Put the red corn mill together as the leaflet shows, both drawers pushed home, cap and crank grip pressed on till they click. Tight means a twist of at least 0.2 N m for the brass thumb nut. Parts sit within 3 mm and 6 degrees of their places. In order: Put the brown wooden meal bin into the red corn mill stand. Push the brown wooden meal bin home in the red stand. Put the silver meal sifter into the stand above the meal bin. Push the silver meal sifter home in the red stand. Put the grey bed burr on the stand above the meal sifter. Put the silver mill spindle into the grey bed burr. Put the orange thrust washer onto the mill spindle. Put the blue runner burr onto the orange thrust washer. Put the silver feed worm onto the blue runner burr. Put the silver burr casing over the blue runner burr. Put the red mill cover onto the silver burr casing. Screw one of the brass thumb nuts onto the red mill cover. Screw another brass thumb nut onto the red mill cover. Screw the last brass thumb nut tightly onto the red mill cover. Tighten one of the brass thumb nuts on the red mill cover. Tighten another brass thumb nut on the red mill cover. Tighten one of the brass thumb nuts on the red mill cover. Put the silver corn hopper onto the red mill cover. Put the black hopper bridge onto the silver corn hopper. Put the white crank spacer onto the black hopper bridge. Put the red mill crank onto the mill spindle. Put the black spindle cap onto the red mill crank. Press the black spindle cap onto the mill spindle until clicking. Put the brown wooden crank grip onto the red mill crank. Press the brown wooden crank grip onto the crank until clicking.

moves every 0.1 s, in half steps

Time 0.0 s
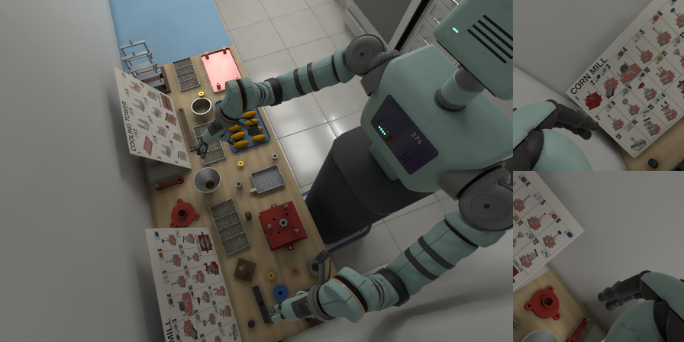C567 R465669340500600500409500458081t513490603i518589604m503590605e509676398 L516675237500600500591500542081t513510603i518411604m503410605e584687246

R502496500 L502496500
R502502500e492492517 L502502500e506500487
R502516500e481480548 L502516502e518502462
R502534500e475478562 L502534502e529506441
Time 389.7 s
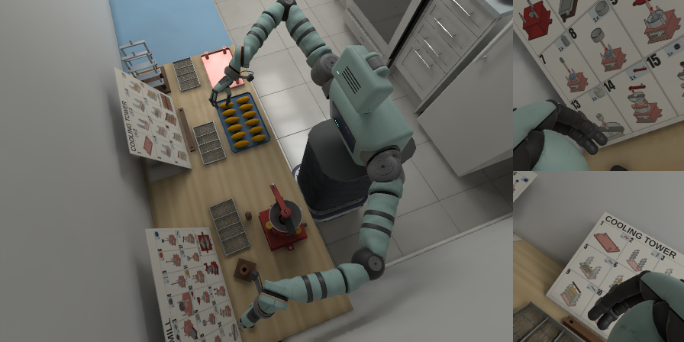C567 R457716415493591459412475460031t513518604i518561605m504561605e524676503 L489740223499600501566500576042t513488604i518434605m503433606e576702262

L511520469498494498500
L508508485
L504500498498500500500
L502496502
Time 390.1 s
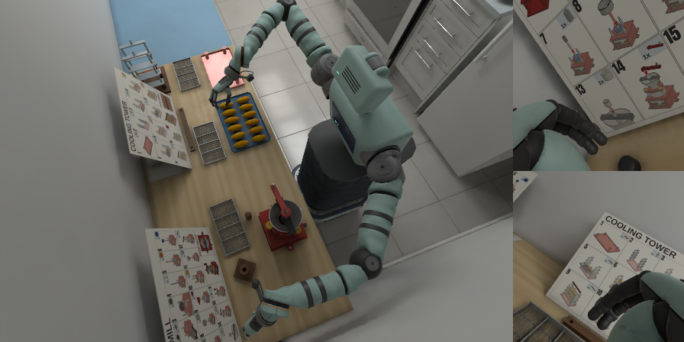C567 R457716415493591459412475460031t513518604i518561605m504561605e524676503 L490743218500600500564500577042t513488604i518434605m503433606e576703262

hold
L502498500
L497510494
L494522485
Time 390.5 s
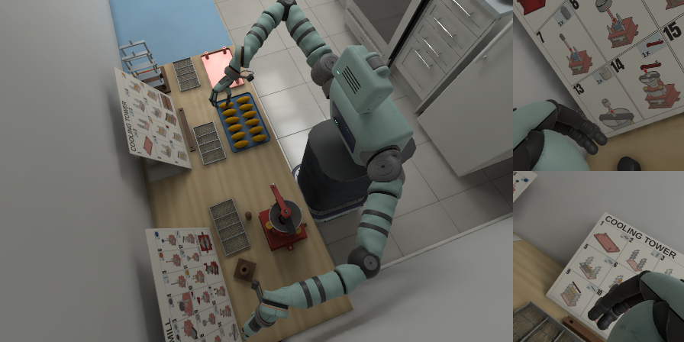C567 R457716415493591459412475460031t513518604i518561605m504561605e524676503 L489745217500600500564500577042t513488604i518434605m503433606e575704262

L492528483
L493528487
L497530494
L500530498
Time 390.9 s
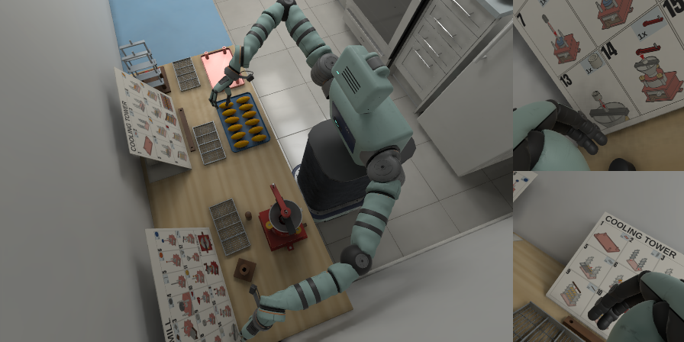C567 R457716415493591459412475460031t513518604i518561605m504561605e524676503 L488753214500600500564500577042t513488604i518434605m503433606e571707264

L502528500
L504522500
L504512502
hold
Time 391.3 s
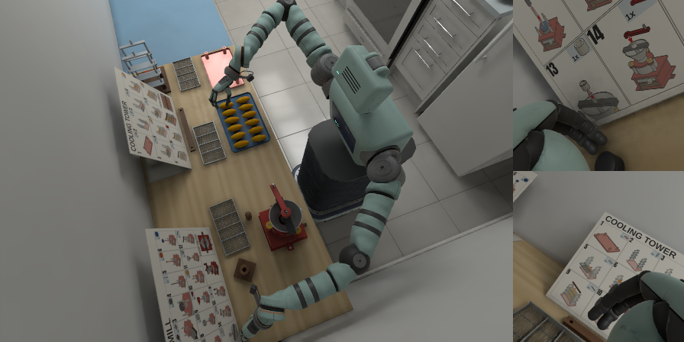C567 R457716415493591459412475460031t513518604i518561605m504561605e524676503 L488758214500600500564500577042t513488604i518434605m503433606e570710265

L502496502
hold
Lt500496500i500503500m500503500
Lt500494500i500505500m500505500
Li500505500m500505500
Lt500495500i500505500m500506500
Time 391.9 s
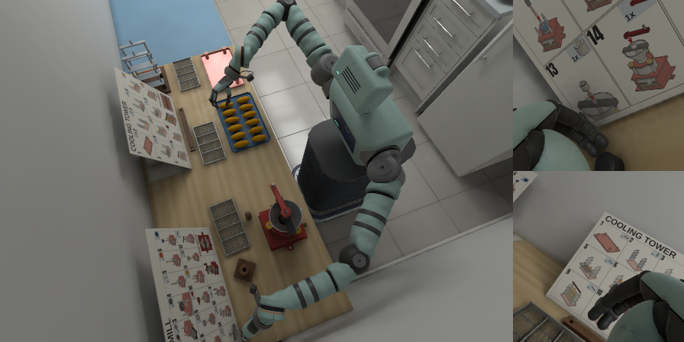C567 R457716415493591459412475460031t513518604i518561605m504561605e524676503 L488757214500600500564500577033t513483605i518438605m504437606e570710265

Lt500496500i500505500m500506500
Lt500496500i500505500m500506500
Lt500496500i500505500m500506500
Lt500496500i500505500m500506500
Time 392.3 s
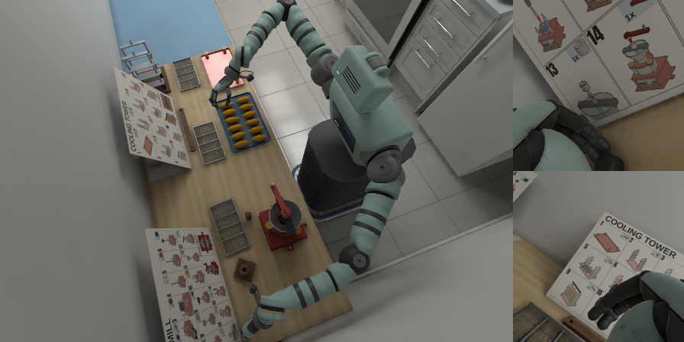C567 R457716415493591459412475460031t513518604i518561605m504561605e524676503 L488757214500600500564500577023t513479605i518444605m504444606e570710265

Lt500495500i500505500m500506500
Lt500501500i500505500m500501500
Lt500497499i500502499m500502499
Lt501492498i499503499
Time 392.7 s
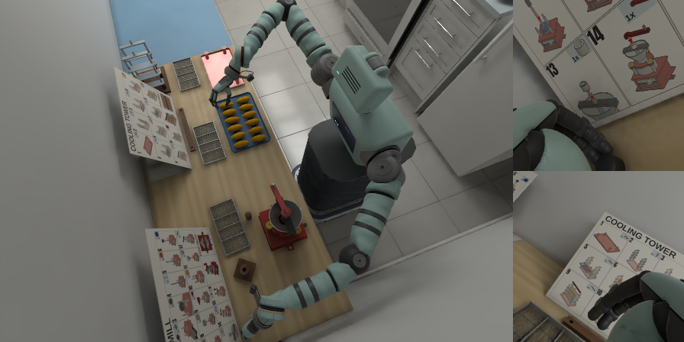C567 R457716415493591459412475460031t513518604i518561605m504561605e524676503 L488757214500600500564500577020t513479605i518447606m503447606e570710265

Lt501487496i499505498m500504498
Lt501489497i500505498m500503498
Li500506498m500504498
Li500507498
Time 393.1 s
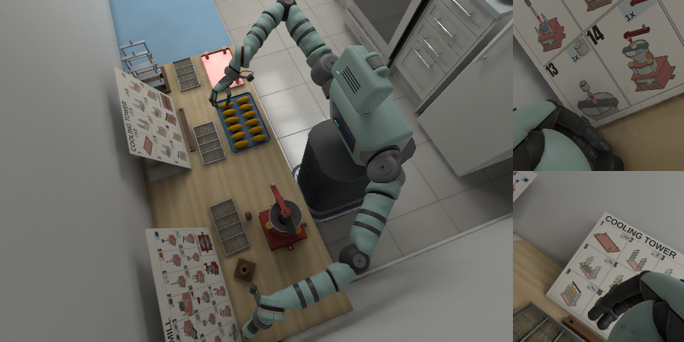C567 R457716415493591459412475460031t513518604i518561605m504561605e524676503 L488757214500600500564500577017t513477604i518447605m503447605e570710265

L504494502
L504482502
L504468504
L507464513500504500500t500492498i499505498m500504499
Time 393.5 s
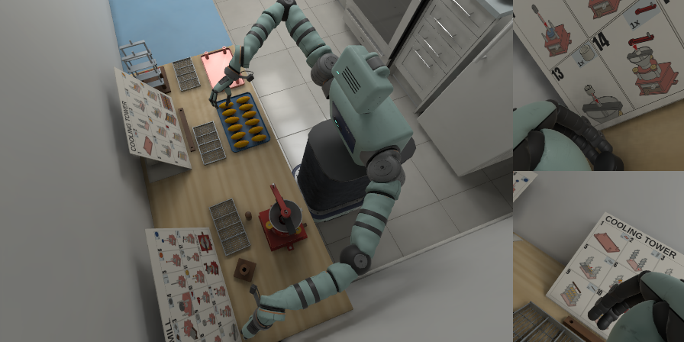C567 R457716415493591459412475460031t513518604i518561605m504561605e524676503 L488754215500600500564500577017t513477604i518447605m503447605e571709264

L510464523500506500500
L514458538500510500500e530476485
L521448551500514500500
L527440561502518500500t500491498i500506499m501504499
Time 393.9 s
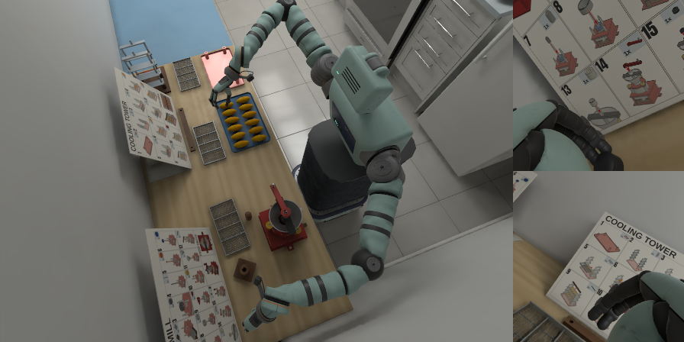C567 R457716415493591459412475460031t513518604i518561605m504561605e524677503 L490746222500600499569501572017t513477604i517447605m503448605e579703261

L529432570502520500500t500489498i500507499
L528430574502520498500
L528430572502520498500t500489497i500507498m500505498
L528430572502520500500
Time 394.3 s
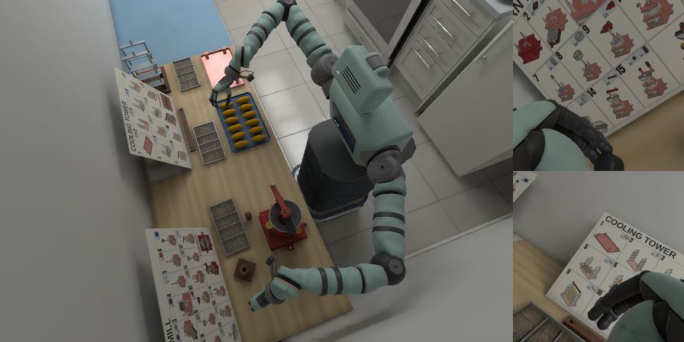C567 R457716415493591458412475460031t513518604i518561605m504561605e524677503 L496731237500600499579500561017t512477605i518447606m503447606e589696258

L528428574502520500500
L528428574502522500500
L526428571502522500500
L526430571502520498500
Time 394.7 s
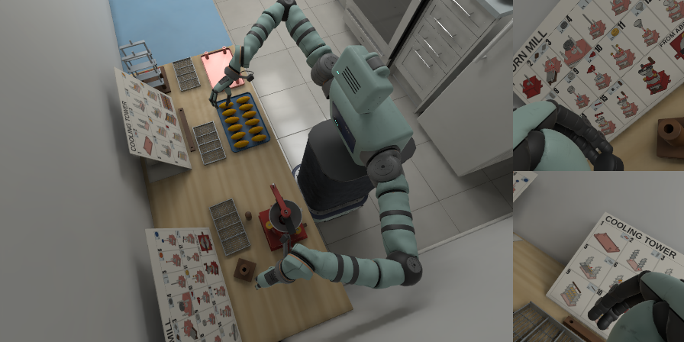C567 R457716415493591459412475460031t513518604i518561605m504561605e524677503 L502716253499600500588501547017t512477604i518447605m503447606e596689258

L528430572500520498500
L528428572500522500500
L528428574502522500500
L528430574502520498500
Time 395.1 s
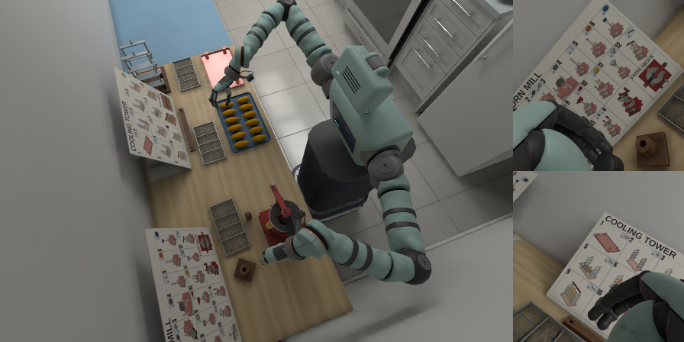C567 R457716415493591459412475460031t513518604i518561605m504561605e524677503 L508701269500600499594501533017t512477604i518447605m503447606e598683259

L528436574502520498500
L528450574502520500500
L528466574502520500500
L529480570502518500500
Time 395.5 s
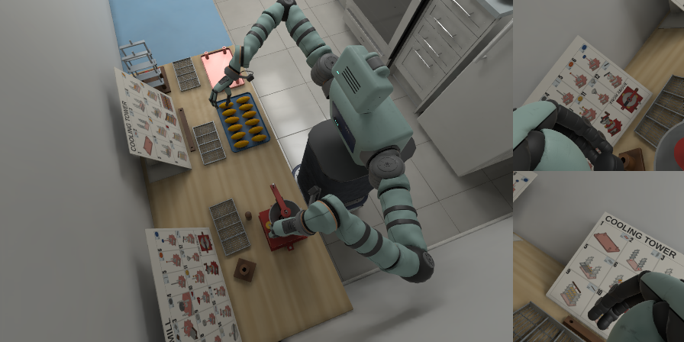C567 R457716415493591459412475460031t513518604i518561605m504561605e524677503 L514691285500600499598500519017t512477604i518447605m503447606e597679260

L525490565502514500500
L520494553502510498500t502489497
L516494538500508500500
L510496521500506500500
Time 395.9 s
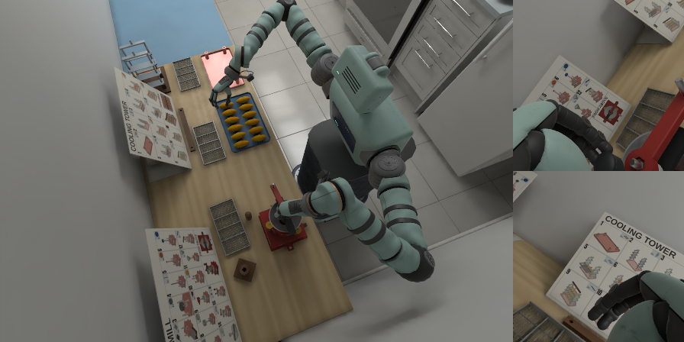C567 R457716415493591458412475460031t513518604i518561605m504561605e524677503 L518690297500600499599500510017t513477604i518447605m503448606e597678261

Lt501492499i499505499m501503499
hold
Lt500492498i499505498
L502498500502500500500
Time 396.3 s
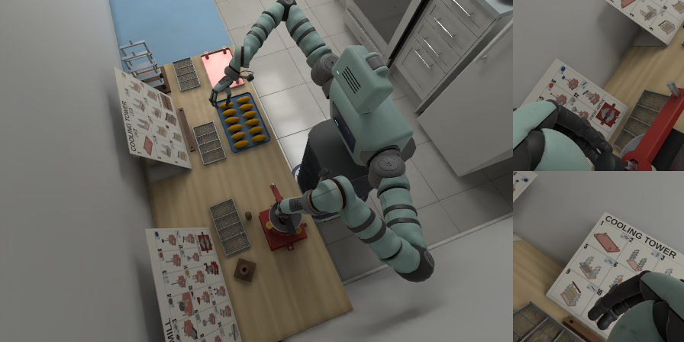C567 R457716415493591459412475460031t513518604i518561605m504561605e524677503 L518690298500600500600500509018t513477605i518447606m504447606e596678261

L497504506504500500500
L495510511506500503500
L497512510t501491498
L500512504
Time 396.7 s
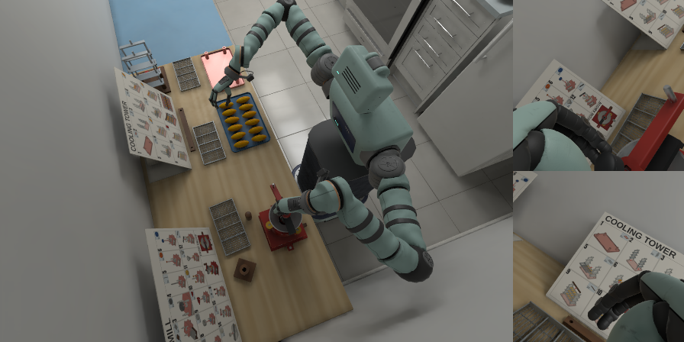C567 R457716415493591459412475460031t513518604i518561605m504561605e524677503 L517693299499600503600501509018t513477604i517447605m504447606e596679260

L502514500t501490498i500506499
L504516500
Lm500504498
L502500500
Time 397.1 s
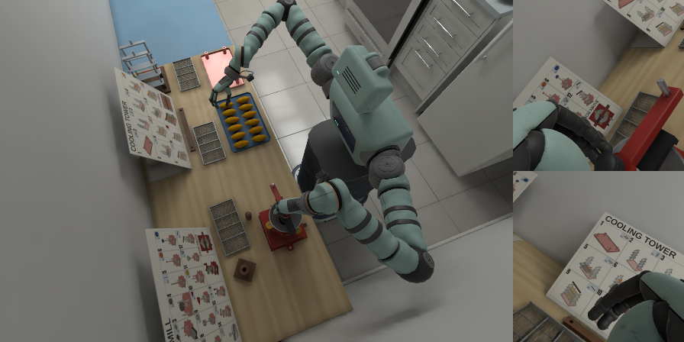C567 R457716415493591458412475460031t513518604i518561605m504561605e524677503 L517696299499600503600501509017t513477605i518447606m504447606e597680260

hold
Li500507498
Lt500492498i500505498m500503499
Lt500497500i500502500m500501500
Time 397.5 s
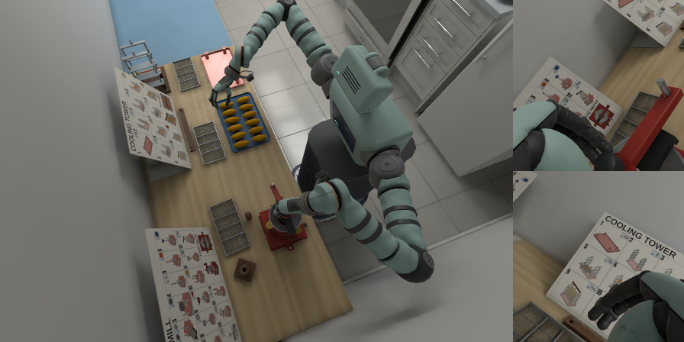C567 R457716415493591458412475460031t513518604i518561605m504561605e524677503 L517696299499600503600501509017t513477605i518447605m504448605e597680260

Lt500501500i500499500m500499500
Lt500501500i500498500m500498500
Lt500502500i500498500m500498500
Lt500502500i500497500m500497500
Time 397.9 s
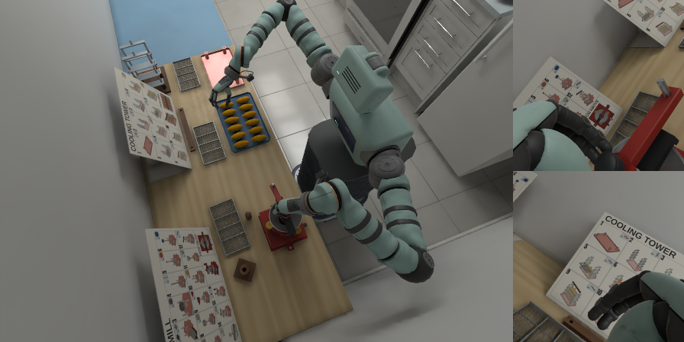C567 R457716415493591458412475460031t513518604i518561605m504561605e524677503 L517696299499600503600501509021t513479605i518445606m504446605e597680260

Lt500505500i499493500m500494500
Lt500505500i499492500m500492500
Li500494500
Li500498500
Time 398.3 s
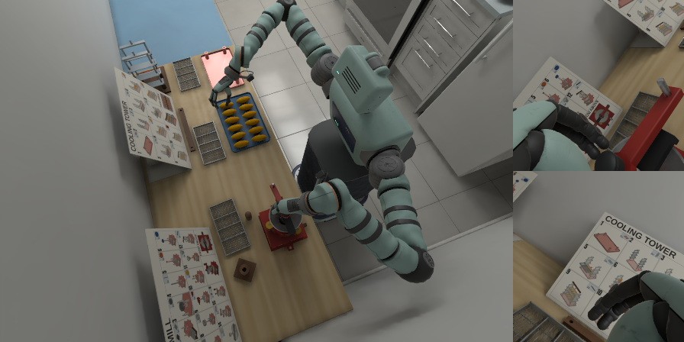C567 R457716415493591458412475460031t513518604i518561605m504561605e524677503 L517696299499600503600501509033t513484605i518438606m503438606e597680260

hold
hold
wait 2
L502480500500498500500
L502462500500496502500
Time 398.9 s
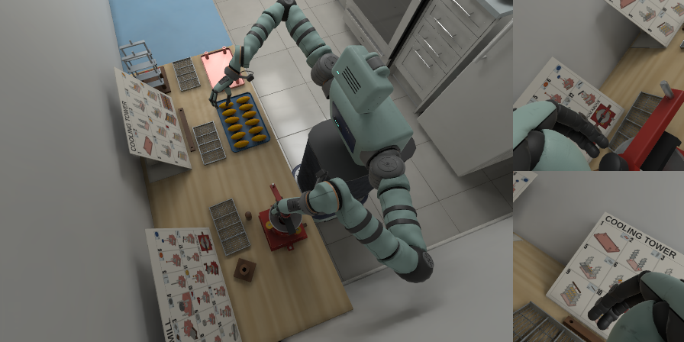C567 R457716415493591459412475460031t513518604i518561605m504561605e524677503 L517693299499600503599501510035t513484605i518437606m503437606e597679260

L504462500499488510500
L506472499498478516500
L508480499500474518500
L508482499500474518500
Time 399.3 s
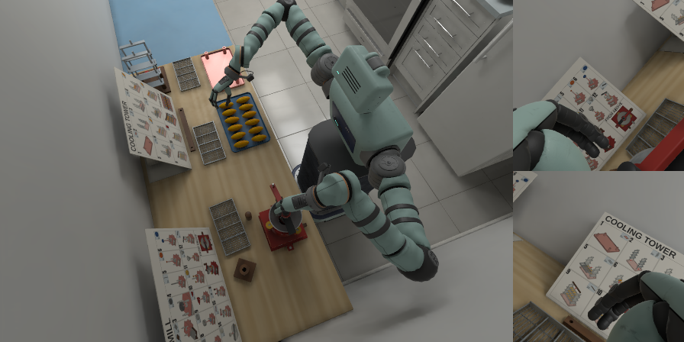C567 R457716415493591458412475460031t513518604i518561605m504561605e524677503 L517688299487599501596512526035t513484605i518437606m503437606e598677261

L506486499498478516500
L504490498499484512500
L502494500499492506500
hold
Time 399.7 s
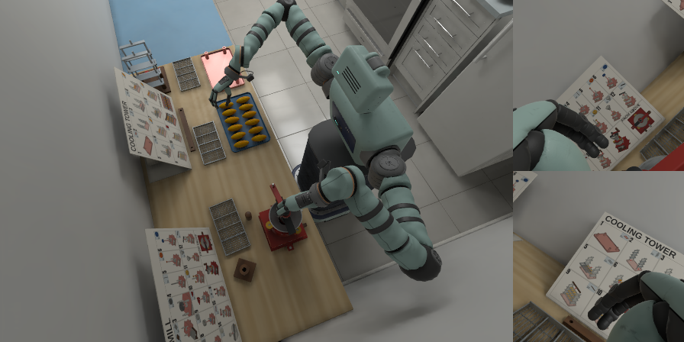C567 R457716415493591458412475460031t513518604i518561605m504561605e524677503 L517686299480598498591519535035t513484605i518437606m503437606e600676261

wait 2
Lt504498500i500497500
Lt524487498i501481499m500490502
Lt540469488i503462491m500474502
Lt540453474i504454482m500447489
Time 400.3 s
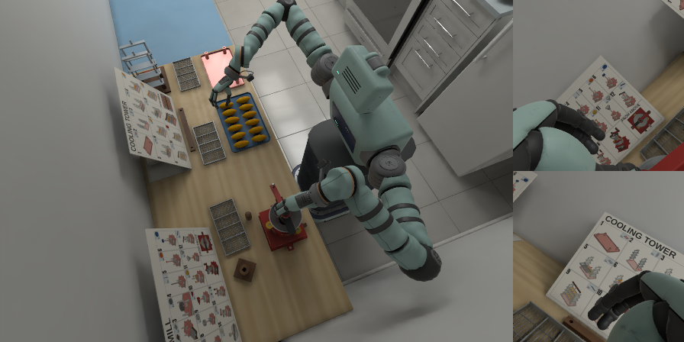C567 R457716415493591458412475460031t513518604i518561605m504561605e524677503 L517686299480598498592519535038t535474604i519419605m503427608e600676261

Lt519445463i504461478m500447481
Lt497454466i502478484m500465482
Lt488472478
Lt493490492i499501501m500498498
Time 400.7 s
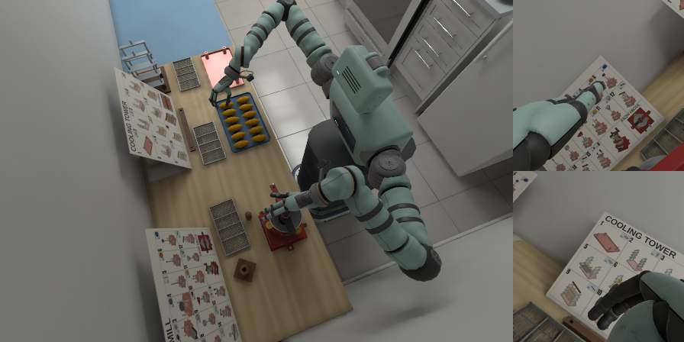C567 R457716415493591458412475460031t513518604i518561605m504561605e524677503 L517686299480598498592519535026t554417564i522382584m503376590e600676261

Lt496504504i495519515m500519512
Lt494517511i492546524m500558513
Lt485529511i493567518m501582485
Lt475537503i497560507m502566462
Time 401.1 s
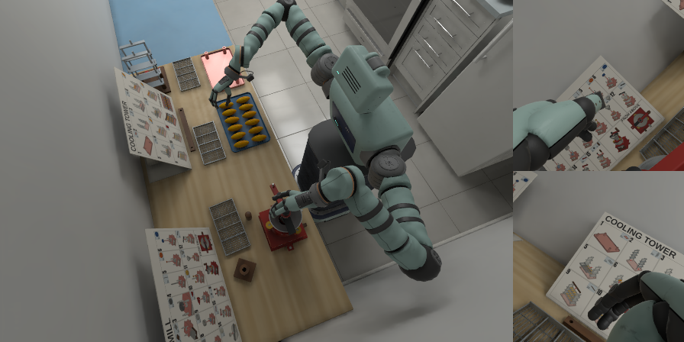C567 R457716415493591458412475460031t513518604i518561605m504561605e524677503 L517687299480598498592519535000t544429573i514422607m503432603e600676261

Lt475533497i500534499m502532461
Lt482521495
Lt491510496m500501493
Lt496504497i500502499m500500497
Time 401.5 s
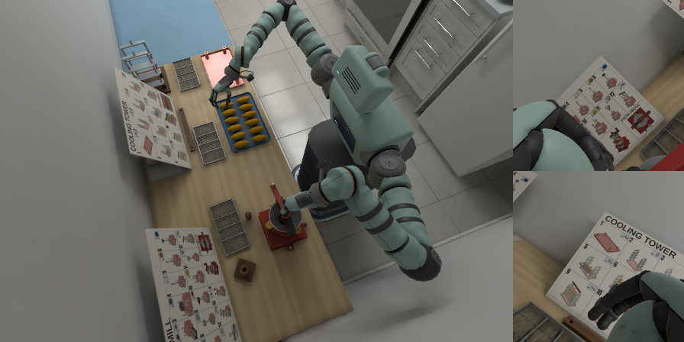C567 R457716415493591458412475460031t513518604i518561605m504561605e524677503 L517687299480598498592519535000t520460570i514455606m505463564e600676261

L504502500i500503499
L504512500t498502499i501504499
L502520500i501504499
L502520500t499501499i500502499
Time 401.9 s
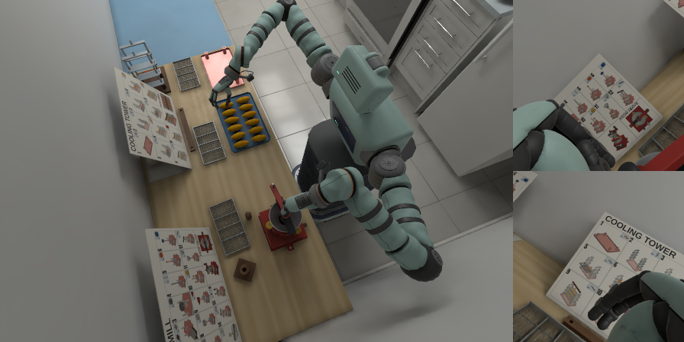C567 R457716415493591458412475460031t513518604i518561605m504561605e524677503 L517689299480598498592519535000t518462568i515459605m505463562e601676261

L502516500
hold
Li500501500
hold
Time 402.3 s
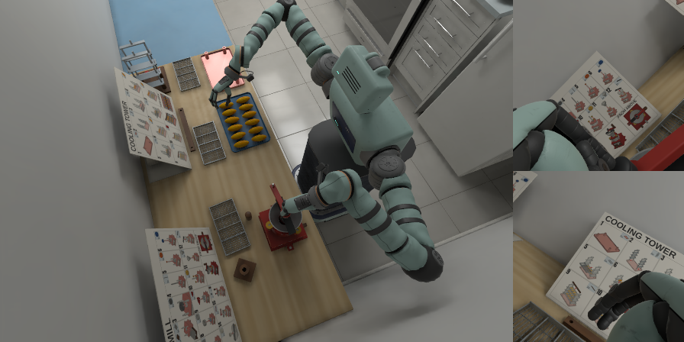C567 R457716415493591458412475460031t513518604i518561605m504561605e524677503 L517692299480598498592519535000t518463567i514460604m505463562e601677261

hold
L504500502i500499500
L504502504i500499500
L504504502
